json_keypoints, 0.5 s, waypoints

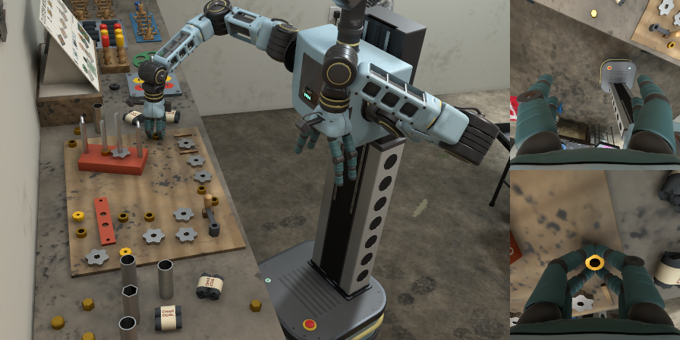R 404 -446 28, 0 0 -100, -62 -78 0, 0, tips 19 -6 132, 19 7 132, -19 9 132, -19 -8 131. L 376 294 364, 0 0 -100, 0 -100 0, 112, tips 19 66 131, 19 -66 131, -19 -66 131, -19 66 131. Base. Camera 1104 984 1051, -50 -64 -59, -81 58 6
{"right": {"points": [404.5, -445.7, 148.5, 410.4, -437.9, 28.5, 397.9, -453.6, 28.5], "thumb": [18.6, -6.4, 131.6], "index": [18.6, 7.2, 131.8], "middle": [-18.6, 8.7, 131.5], "ring": [-18.6, -8.0, 131.1]}, "left": {"points": [376.7, 293.5, 483.7, 376.5, 227.8, 363.6, 376.5, 359.5, 363.8], "thumb": [18.6, 66.1, 131.0], "index": [18.6, -66.1, 131.1], "middle": [-18.6, -66.1, 131.1], "ring": [-18.6, 66.1, 131.0]}, "base": [0.0, 0.0, 0.000]}

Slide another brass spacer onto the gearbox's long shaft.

{"right": {"points": [433.5, -432.7, 202.2, 440.8, -424.5, 82.3, 428.2, -440.5, 82.2], "thumb": [18.6, 3.7, 126.5], "index": [18.6, -8.0, 123.7], "middle": [-18.6, -8.5, 124.2], "ring": [-18.6, 6.2, 124.0]}, "left": {"points": [376.5, 293.4, 483.8, 376.3, 227.7, 363.8, 376.3, 359.4, 363.9]}}
